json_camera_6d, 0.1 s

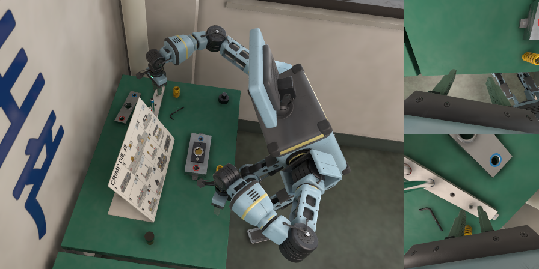R -223 -220 1804, -6 58 81, -60 -67 43, 27. L 71 267 1399, -6 59 80, 39 -73 56, 70. Base. Camera 2260, 6 -58 -81
{"right": {"position": [-0.223, -0.220, 1.804], "rotation": [-0.794, 0.464, -0.393, -0.605, -0.669, 0.433], "gripper": 0.027}, "left": {"position": [0.071, 0.267, 1.399], "rotation": [-0.919, -0.344, 0.190, 0.389, -0.729, 0.563], "gripper": 0.070}, "base": [0.000, 0.000, 0.000]}

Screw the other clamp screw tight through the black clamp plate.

{"right": {"position": [-0.223, -0.216, 1.808], "rotation": [-0.794, 0.464, -0.393, -0.605, -0.669, 0.433], "gripper": 0.027}, "left": {"position": [0.071, 0.267, 1.399], "rotation": [-0.919, -0.344, 0.190, 0.389, -0.729, 0.563], "gripper": 0.070}, "base": [0.000, 0.000, 0.000]}
